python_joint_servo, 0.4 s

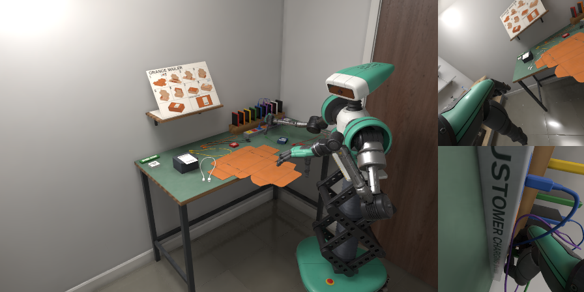R joints 17 49 13 59 -28 -67 13, 324 -822 890, -64 -61 -46, 66 -75 7, 4, tips 16 33 106, 18 61 108, 6 43 69, -10 41 62, -22 40 56. L joints 7 48 45 132 85 -96 -6, 370 342 1129, 24 -13 -96, -84 46 -27, 96, tips 15 12 123, 21 -106 124, 4 -106 125, -13 -107 122, -28 -104 102. Torso joints 272. Base. Camera 586 1488 1763, 7 -91 -42, -100 -6 -4
right.servo_j([0.295, 0.849, 0.230, 1.037, -0.482, -1.173, 0.234])
right.gripper.move(0.004)
right.move_thumb(0.016, 0.033, 0.106)
right.move_index(0.018, 0.061, 0.108)
right.move_middle(0.006, 0.043, 0.069)
right.move_ring(-0.010, 0.041, 0.062)
right.move_little(-0.022, 0.040, 0.056)
left.servo_j([0.126, 0.837, 0.780, 2.306, 1.488, -1.680, -0.109])
left.gripper.move(0.096)
left.move_thumb(0.015, 0.012, 0.123)
left.move_index(0.021, -0.106, 0.124)
left.move_middle(0.004, -0.106, 0.125)
left.move_ring(-0.013, -0.107, 0.122)
left.move_little(-0.028, -0.104, 0.102)
torso.move(0.272)
base.move(0.000, 0.000, 0.000)

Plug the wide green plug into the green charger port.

right.servo_j([0.294, 0.851, 0.231, 1.038, -0.480, -1.175, 0.231])
right.gripper.move(0.001)
right.move_thumb(0.017, 0.035, 0.106)
right.move_index(0.018, 0.059, 0.107)
right.move_middle(0.006, 0.043, 0.072)
right.move_ring(-0.010, 0.041, 0.063)
left.servo_j([0.126, 0.838, 0.779, 2.307, 1.487, -1.680, -0.107])
